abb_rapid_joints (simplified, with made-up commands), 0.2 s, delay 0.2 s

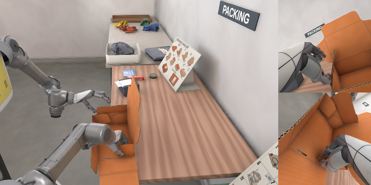R joints 41 46 -56 111 50 -51 -23, 624 -108 25, 39 -8 -92, 13 99 -3, 0, tips 17 43 133, 25 55 135, 7 57 133, -11 58 131. L joints 14 34 -61 126 -50 -78 91, 522 126 115, 71 -9 -70, -70 -22 -68, 60, tips 14 -25 134, 25 -102 135, 7 -102 135, -12 -103 131. Torso joints 718. Base. Camera 636 -819 756, 8 86 -51, 100 -8 1
T_ROB_R: MoveAbsJ [40.6,45.7,-56.5,110.9,49.9,-50.6,-23.2], v10, fine, tool0;
T_ROB_R: g_MoveTo 0.0;
T_ROB_R: Set_thumb [17.4,43.3,133.4];
T_ROB_R: Set_index [25.1,55.2,135.3];
T_ROB_R: Set_middle [6.6,56.7,133.2];
T_ROB_R: Set_ring [-11.2,57.8,130.5];
T_ROB_L: MoveAbsJ [14.3,34.4,-60.9,125.8,-49.7,-78.0,90.7], v10, fine, tool0;
T_ROB_L: g_MoveTo 60.4;
T_ROB_L: Set_thumb [14.5,-25.5,133.9];
T_ROB_L: Set_index [24.9,-101.8,135.4];
T_ROB_L: Set_middle [6.6,-102.3,135.2];
T_ROB_L: Set_ring [-11.5,-102.9,131.3];
Set_torso [717.7];
Set_base [0.0,0.0,0.0];

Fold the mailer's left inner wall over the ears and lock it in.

T_ROB_R: MoveAbsJ [39.9,45.1,-57.3,108.7,50.5,-49.8,-24.1], v80, fine, tool0;
T_ROB_R: g_MoveTo 0.1;
T_ROB_R: Set_thumb [23.4,85.1,109.5];
T_ROB_R: Set_index [18.7,31.0,122.3];
T_ROB_R: Set_middle [5.7,46.3,128.5];
T_ROB_R: Set_ring [-11.1,52.9,128.5];
T_ROB_L: MoveAbsJ [18.5,37.6,-62.9,125.3,-40.1,-72.4,85.1], v100, fine, tool0;
T_ROB_L: g_MoveTo 96.8;
T_ROB_L: Set_thumb [8.5,14.9,129.2];
T_ROB_L: Set_index [24.8,-99.4,135.4];
T_ROB_L: Set_middle [6.6,-100.3,135.2];
T_ROB_L: Set_ring [-11.5,-100.9,131.3];
Set_torso [715.4];
